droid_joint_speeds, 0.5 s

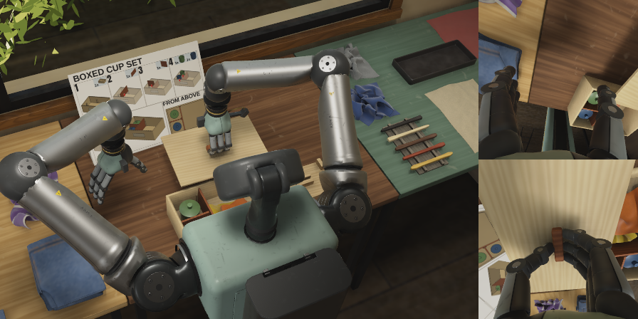R joints 122 21 -120 98 -69 28 -13, 538 -112 152, -2 0 -100, -100 5 2, 10, tips 0 -14 144, 23 14 146, 0 14 146, -23 14 146. L joints 134 37 -123 115 -71 29 -93, 482 199 196, 1 -1 -100, 23 -97 1, 126, tips 0 76 145, 23 -74 147, 0 -74 147, -23 -74 147. Torso joints 613. Base. Camera -525 382 1554, 55 -30 -78, -42 -91 5

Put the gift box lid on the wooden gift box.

[0.05, 0.09, 0.14, 0.46, 0.02, -0.10, 0.34, 1.00, 0.000, 0.000, 0.000, 0.000, 0.000, 0.000, 0.000, 0.000, 0.000, 0.000, 0.000, 0.000, 0.00, 0.00, 0.00, 0.00, 0.00, 0.00, 0.00, 0.00, 0.000, 0.000, 0.000, 0.000, 0.000, 0.000, 0.000, 0.000, 0.000, 0.000, 0.000, 0.000, 0.001, 0.000, 0.000, 0.000]
